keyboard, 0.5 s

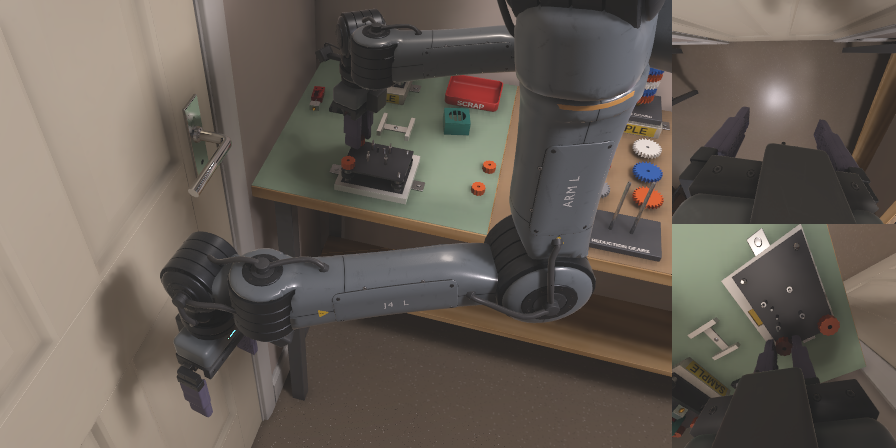R 39 788 972, 0 100 0, -58 0 -81, 24. L -146 782 474, 0 100 0, 47 0 88, 94. Base. Camera 852, 0 72 69, 100 0 0

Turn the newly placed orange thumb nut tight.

R> r1 q1 z15
